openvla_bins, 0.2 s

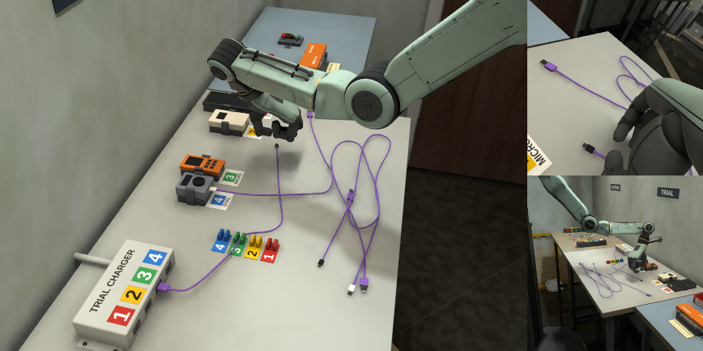R 29 -95 1281, -8 69 72, 100 3 9, 5, tips 22 39 128, 24 74 131, 8 52 89, -13 48 80. Base. Camera 1620, 1 -78 -62

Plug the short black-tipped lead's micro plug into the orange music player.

132 131 133 127 143 143 11 128 128 128 128 128 128 128 128 128 128 128 128 128 128 128
